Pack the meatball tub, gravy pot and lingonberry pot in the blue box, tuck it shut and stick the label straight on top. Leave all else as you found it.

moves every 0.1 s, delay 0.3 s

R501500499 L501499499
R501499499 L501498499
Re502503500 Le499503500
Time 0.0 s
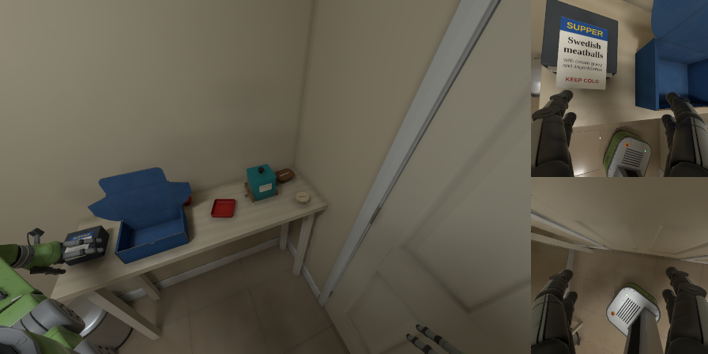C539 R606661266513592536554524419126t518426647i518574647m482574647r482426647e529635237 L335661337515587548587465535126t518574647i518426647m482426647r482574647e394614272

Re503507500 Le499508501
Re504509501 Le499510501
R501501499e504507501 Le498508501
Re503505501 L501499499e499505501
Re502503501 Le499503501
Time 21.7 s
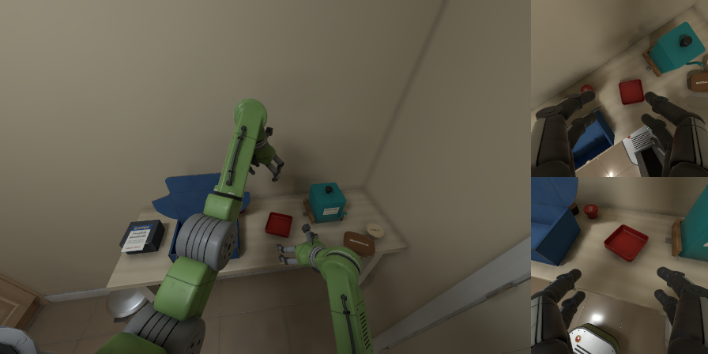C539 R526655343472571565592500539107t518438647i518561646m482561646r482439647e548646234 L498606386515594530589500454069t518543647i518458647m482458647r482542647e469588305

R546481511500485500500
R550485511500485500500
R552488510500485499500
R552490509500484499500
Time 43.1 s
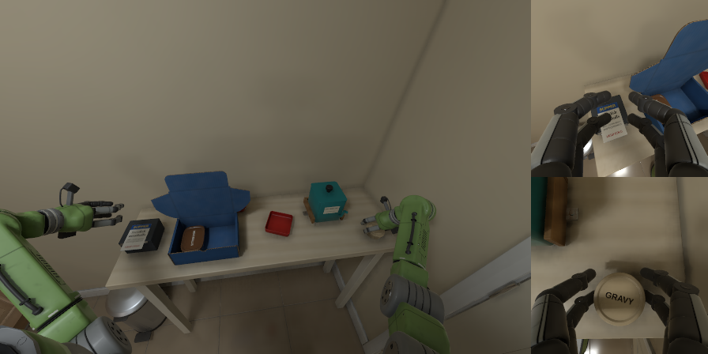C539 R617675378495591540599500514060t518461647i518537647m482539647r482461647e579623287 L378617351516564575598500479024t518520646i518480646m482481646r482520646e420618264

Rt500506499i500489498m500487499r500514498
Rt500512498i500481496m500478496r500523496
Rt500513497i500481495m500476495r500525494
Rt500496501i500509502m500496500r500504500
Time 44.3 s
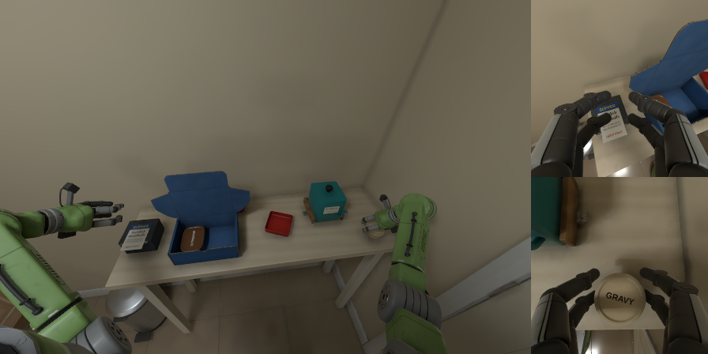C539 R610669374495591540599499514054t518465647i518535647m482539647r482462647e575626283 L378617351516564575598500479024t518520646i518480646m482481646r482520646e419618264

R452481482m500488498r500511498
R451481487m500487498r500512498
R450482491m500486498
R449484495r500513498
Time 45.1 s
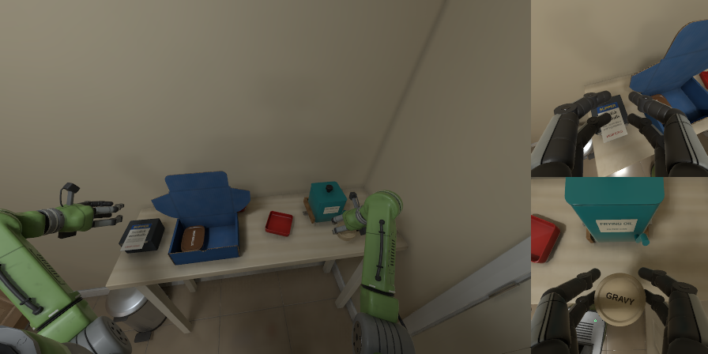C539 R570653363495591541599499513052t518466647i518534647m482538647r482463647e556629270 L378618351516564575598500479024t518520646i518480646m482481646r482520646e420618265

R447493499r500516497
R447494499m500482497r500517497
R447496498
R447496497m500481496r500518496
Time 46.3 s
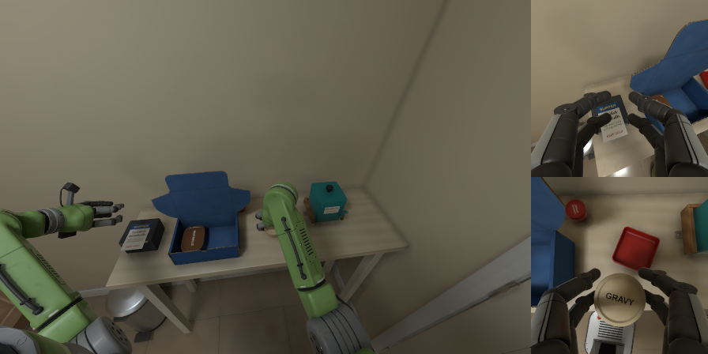C539 R500648362495592540599499514052t518466647i518534647m482537647r482463647e533623273 L378618351516564575598500479024t518520646i518480646m482481646r482520646e420618265

R447497496
R448497496m500475495r500524495
R449496497m500475494
R453496497m500474494r500525494
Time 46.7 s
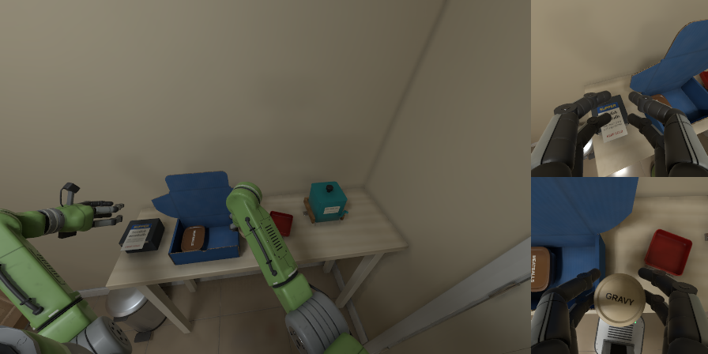C539 R476647361495592540599499514052t518466647i518534647m482537647r482463647e521618277 L378618351516564575598500479024t518520646i518480646m482481646r482520646e420618265

R459497497r500526494
R472498497m500473494
R484498498r500527494
R494498498m500472493
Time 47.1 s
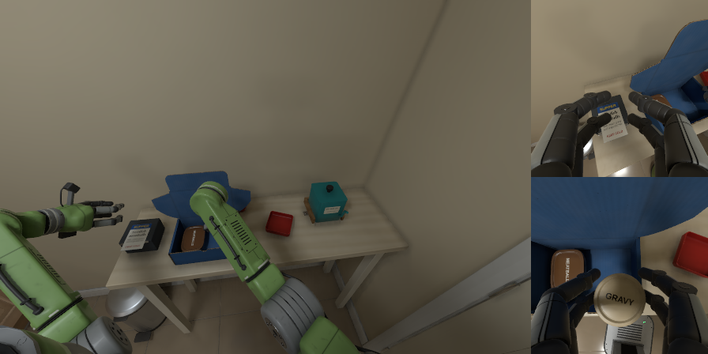C539 R456646360495592540599499514052t518466647i518534647m482537647r482463647e510610281 L378618351516564575598500479024t518520646i518480646m482481646r482520646e421618264

Rr500528493
R501499499m500471493
Rr500529493
R501499499m500470493
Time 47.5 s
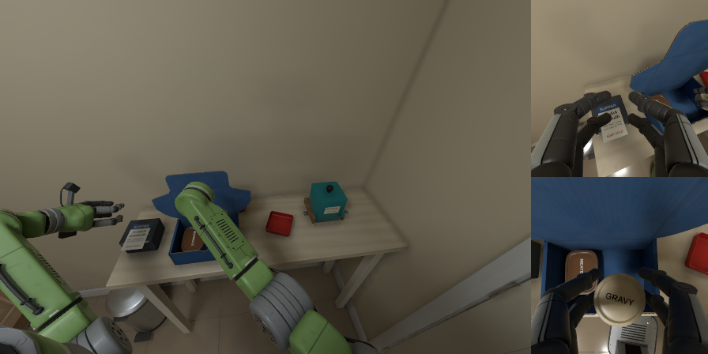C539 R451646360495591540599500514052t518466647i518534647m482537647r482463647e507609281 L378618351516564575598500479024t518520646i518480646m482481646r482520646e421618264

Rm500470492r500530492
R502500499m500469492
R502505499r500531492
R501512499
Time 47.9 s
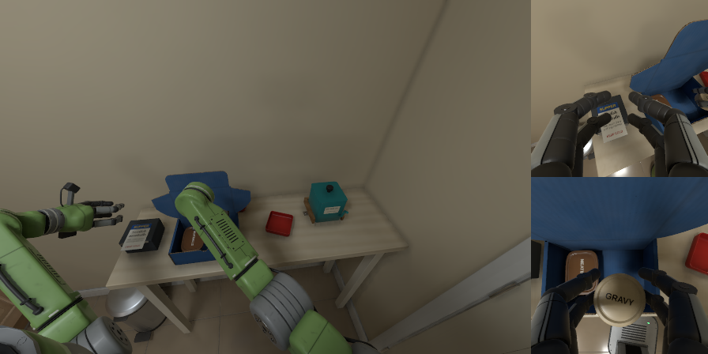C539 R451646360495591540599500514052t518466647i518534647m482537647r482463647e507609281 L378618351516564575598500479024t518520646i518480646m482481646r482520646e421618264

R501524500m500468492r500532492
R501533500m500468491r500533491
R501538499m500467491
R501538498r500534491
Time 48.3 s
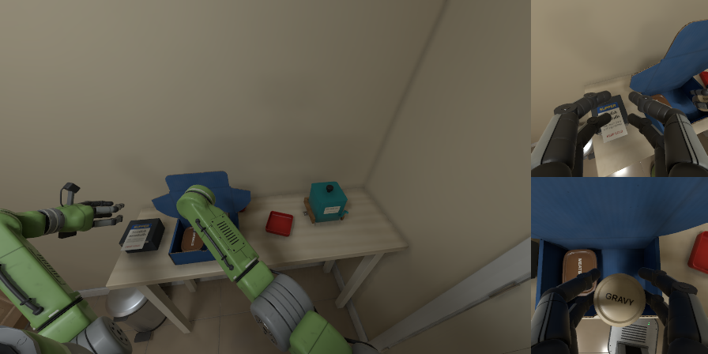C539 R451652360495591540599500514052t518466647i518534647m482537647r482463647e507611281 L378618351516564575598500479024t518520646i518480646m482481646r482520646e421618265

R501533498
R501525498m500466491r500535490
R501518499m500466490
R501512499m500465490
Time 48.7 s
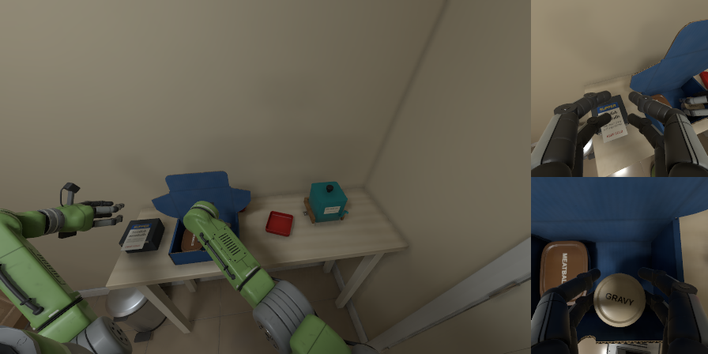C539 R451668360495592540599499514052t518466647i518534647m482537647r482463647e508616280 L378618351516564575598500479024t518520646i518480646m482481646r482520646e421618264

Rr500536490
Rm500464490r500536489
Rr500537489
Rm500464489
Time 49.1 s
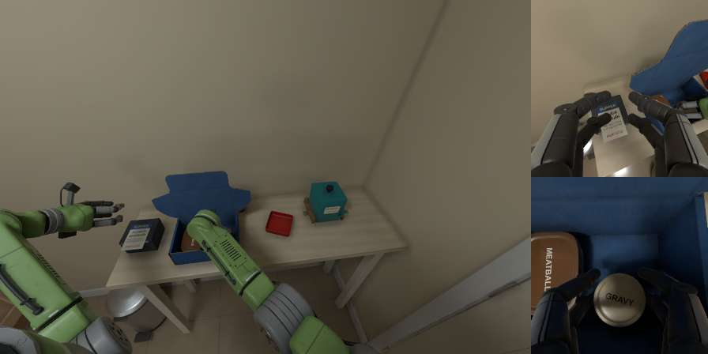C539 R451674360495591540599500514052t518466647i518534647m482537647r482463647e509618280 L378618351516564575598500479024t518520646i518480646m482481646r482520646e421618264

R501499499m500463489r500538488
Rt500499500i500501500m500464489r500537489
Rt500493500i500506500m500469491r500532491
Rt500488500i500512500m500475494r500526493
Rt500487500i500513500m500479496r500522495
Rm500481496r500520496
Ri500504500m500483497r500518496
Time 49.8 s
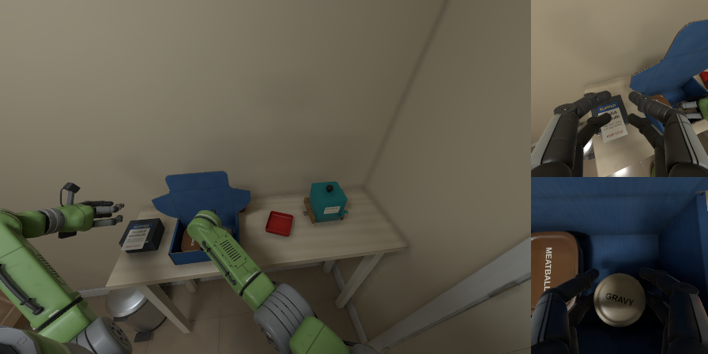C539 R451674360495591540599500514064t518460647i518540647m482537647r482463647e509618280 L378618351516564575598500479024t518520646i518480646m482481646r482520646e421618264

Rm500485497r500516497
Rm500487498r500514497
Rm500489498r500512498
Rm500491498r500510498
Rm500493499r500508499
Rm500494499r500505499
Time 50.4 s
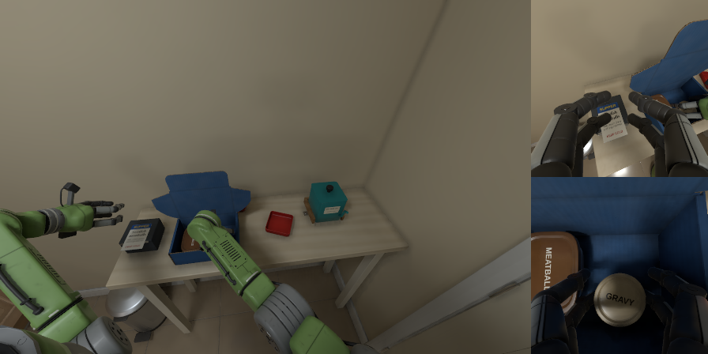C539 R451674360495591540599500514081t518452647i518548647m482539646r482462646e509618280 L378618351516564575598500479024t518520646i518480646m482481646r482520646e421618265

Rm500496500r500503500
Rm500498500r500501500
Rm500500499r500499500
Rm500501500r500498500
Rt500499499m500503500r500496500
Rm500505500r500495500
Rm500507500r500493500
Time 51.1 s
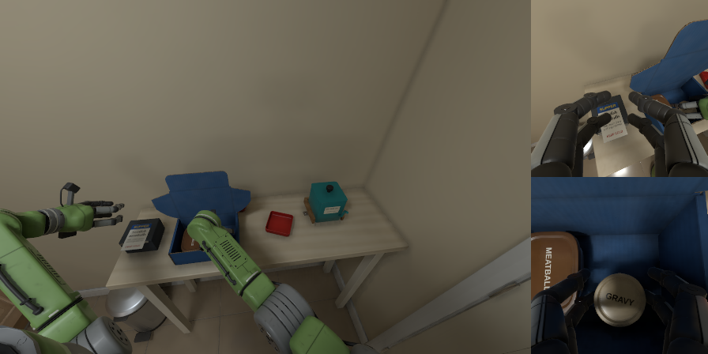C539 R451674360495591540599500514081t518452647i518548647m482540646r482460647e509618280 L378618351516564575598500479024t518520646i518480646m482481646r482520646e421618265

Rm500506500r500493500
Rt500501500m500504500r500494500
Rr500495500
hold
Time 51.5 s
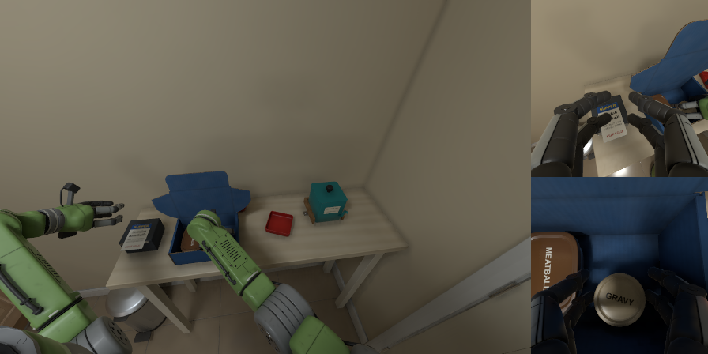C539 R451674360495591540599500514081t518451646i518548647m482546646r482454647e509618280 L378618351516564575598500479024t518520646i518480646m482481646r482520646e421618265

R501495499m500501500
R501489499
R501482498r500500499
R501475498r500501500
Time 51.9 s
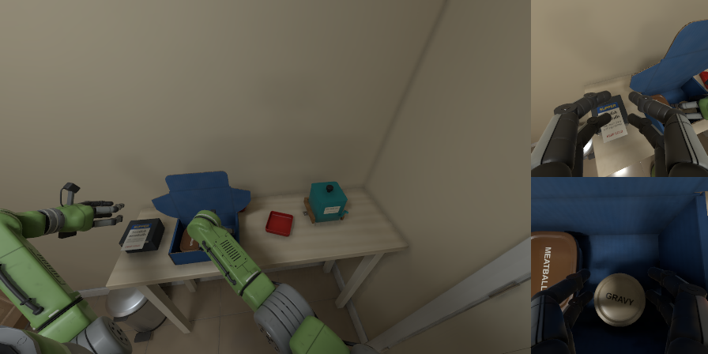C539 R451673360495591540599500514080t518452646i518548647m482548646r482450647e509618280 L378618351516564575598500479024t518520646i518480646m482481646r482520646e421618265

R503465497
R505458496500499500500r500501500
R513460497502496501500
R525467500504491501500
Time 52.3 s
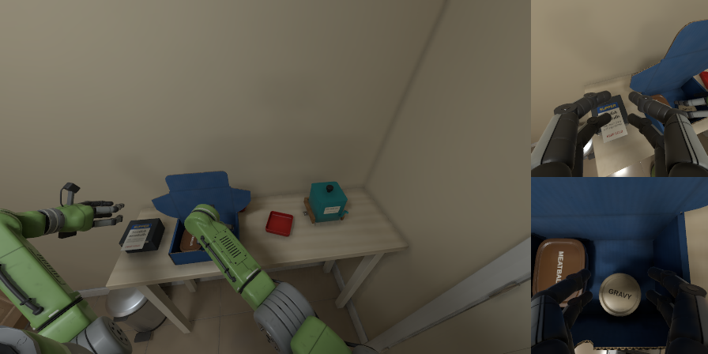C539 R451663360494591540599500514080t518452646i518548647m482548646r482451647e509615279 L378618351516564575598500479024t518520646i518480646m482481646r482520646e421618264

R537478502504487502500
R544485503505484502500e533520490 Le499499501
R547491504506483502500
R547492505506482503500
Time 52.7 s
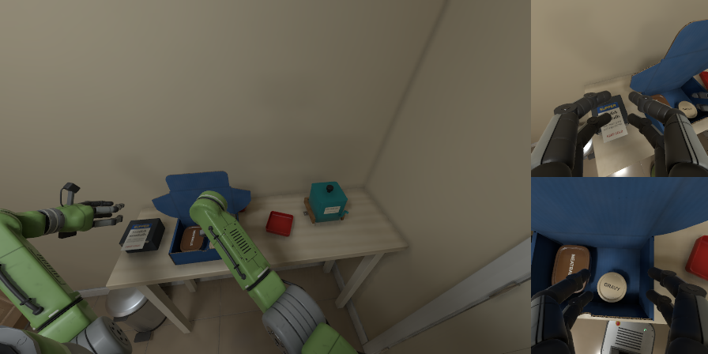C539 R460649360487589544597501526080t518452646i518548647m482548646r482451646e517617277 L378618351517564575598500479024t518520646i518480646m482481646r482520646e421618265

R547492506506482503500
R546493507506482503500
R545494508506482504500
R546494509505483505500
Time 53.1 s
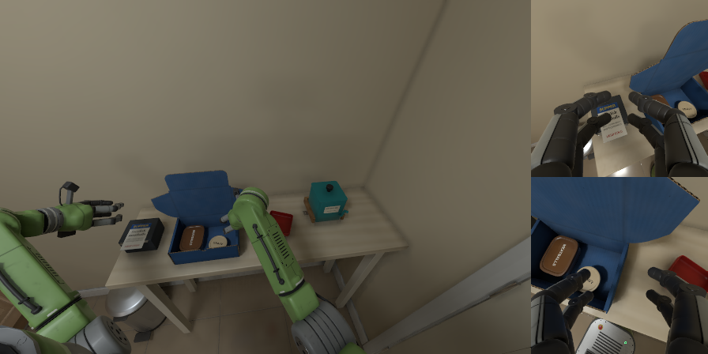C539 R479644362471584546586502550080t518452646i518548647m482548646r482451646e531624272 L378617351517564575598500479024t518520646i518480646m482481646r482520646e420617265

R546494511505483505500
R545494512505482505500
R544495513505482505500
R544495514504482506500
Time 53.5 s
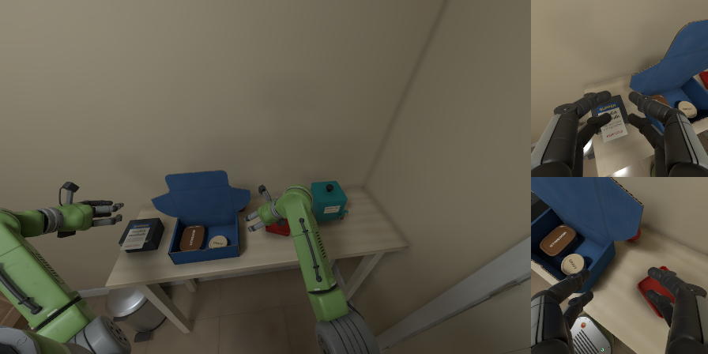C539 R498641366454578543570502571080t518452646i518548647m482548646r482451646e542626271 L378617351517564575598500479024t518520646i518480646m482481646r482520646e420617265

R543495514504483506500
R543495515504483506500
R541496514504483506500
R537496513503485505500
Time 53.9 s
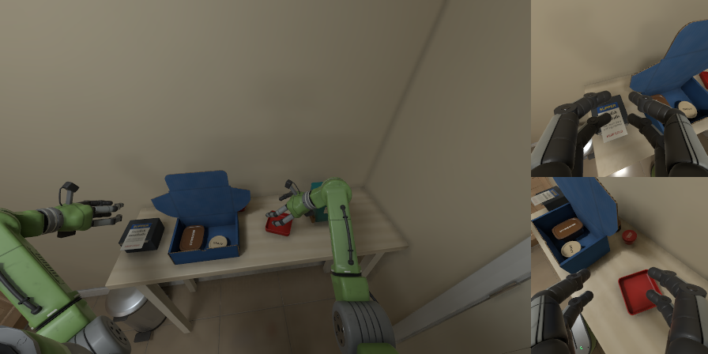C539 R515639372437570533549502587080t518452646i518548647m482548646r482451646e551623279 L378617351516564575598500479024t518520646i518480646m482481646r482520646e420617265

R529497509502489504500
R519497505502493503500
R509498502501496501500
R503498500
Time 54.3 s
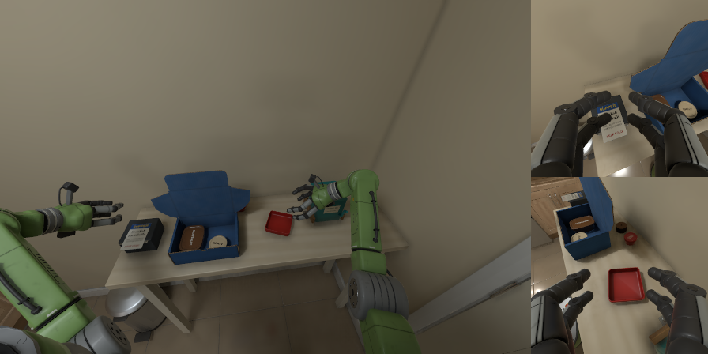C539 R530638378426564521528501596080t518452646i518548647m482548646r482451646e560615291 L378617351516564575598500479024t518520646i518480646m482481646r482520646e420617264

hold
Re499504500
hold
hold
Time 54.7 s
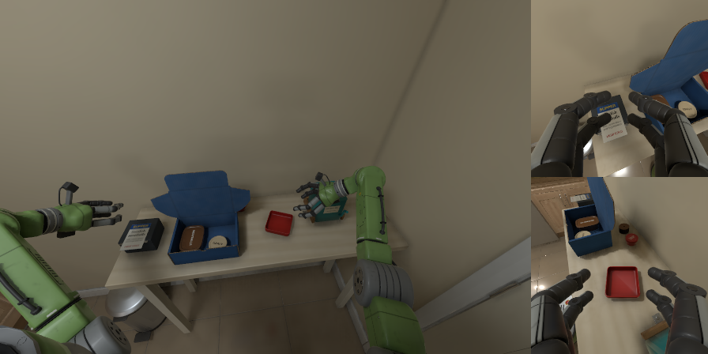C539 R533637378424563519524500597080t518452646i518548647m482548646r482451646e562613293 L378617351516564575598500479024t518520646i518480646m482481646r482520646e420617264

hold
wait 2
R501499498
hold
hold
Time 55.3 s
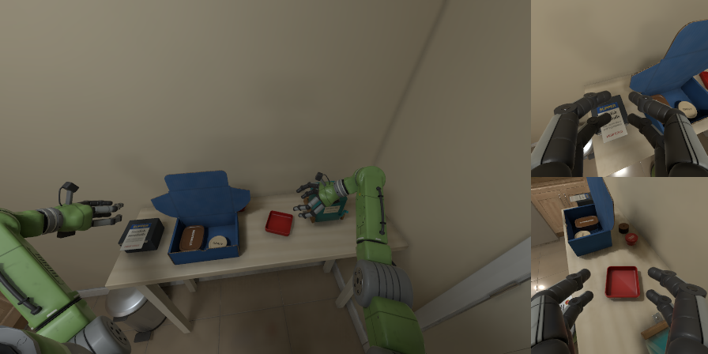C539 R533637378425563519524500597080t518452646i518548647m482548646r482451646e562614293 L378617351516564575598500479024t518520646i518480646m482481646r482520646e420617264

hold
B504503502
B513511506
B525522510
B536530514
B541534517
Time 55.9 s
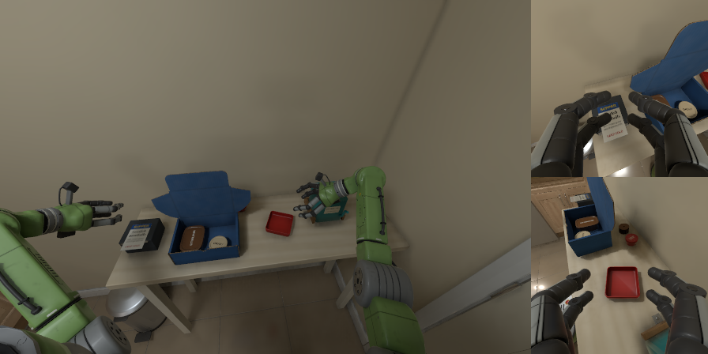C539 R532637379424562519525500597080t518452646i518548647m482548646r482451646e560614295 L377616351516564575598500479024t518520646i518480646m482481646r482520646e418617266

B540534517
B533528514
B522519510
B509508504
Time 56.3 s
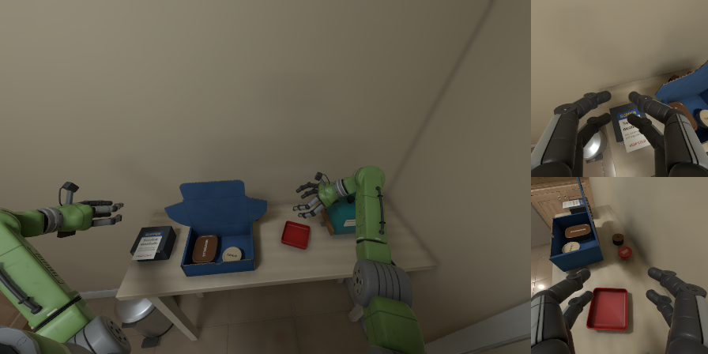C540 R533638378425563519524500597080t518452646i518548647m482548646r482451646e563614292 L378618351517565574598500479024t518520646i518480646m482481646r482520646e421617263

hold
hold
hold
hold
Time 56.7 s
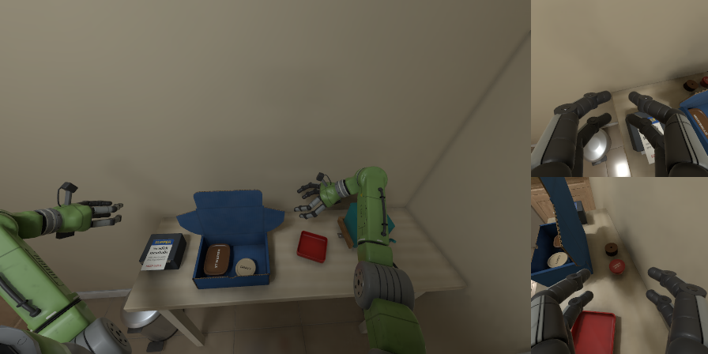C540 R534637377425563519525500597080t518452646i518548647m482548646r482451646e564614291 L379617349516564575598500479024t518520646i518480646m482481646r482520646e422617262

hold
hold
hold
hold
